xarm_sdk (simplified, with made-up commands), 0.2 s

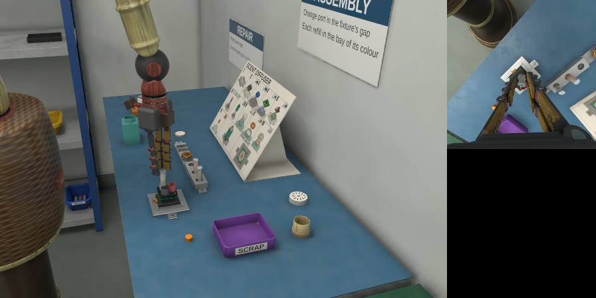R 448 62 117, 0 0 -100, 51 86 0, 26. Base. Camera 505 -951 670, 10 89 -45, 99 -11 1
arm.set_servo_cartesian([447.9, 61.6, 117.1, 179.8, 0.1, 149.2])
arm.set_gripper_position(165)
base.move(0.0, 0.0, 0.0)

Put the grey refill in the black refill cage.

arm.set_servo_cartesian([452.3, 64.6, 135.2, 179.8, 0.2, 148.9])
arm.set_gripper_position(185)
base.move(0.2, 0.0, 0.0)
